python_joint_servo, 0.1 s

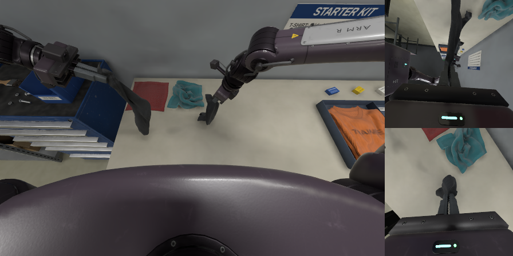R joints 119 39 -127 113 -48 5 -73, 496 -106 255, 23 23 -95, 83 -56 6, 3. L joints 72 86 -56 103 -72 61 39, 423 264 445, 0 -90 -44, 100 1 -2, 4. Torso joints 844. Base. Head 0 63. Camera 119 2 715, 45 0 -89, 0 -100 0
right.servo_j([2.083, 0.674, -2.210, 1.980, -0.838, 0.094, -1.275])
right.gripper.move(0.003)
left.servo_j([1.252, 1.495, -0.975, 1.806, -1.263, 1.064, 0.675])
left.gripper.move(0.004)
torso.move(0.844)
base.move(0.000, 0.000, 0.000)
head.move(-0.001, 1.100)

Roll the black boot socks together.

right.servo_j([2.025, 0.763, -2.218, 2.016, -0.861, 0.036, -1.349])
right.gripper.move(0.006)
left.servo_j([1.251, 1.495, -0.975, 1.806, -1.263, 1.064, 0.673])
left.gripper.move(0.006)
head.move(0.001, 1.099)
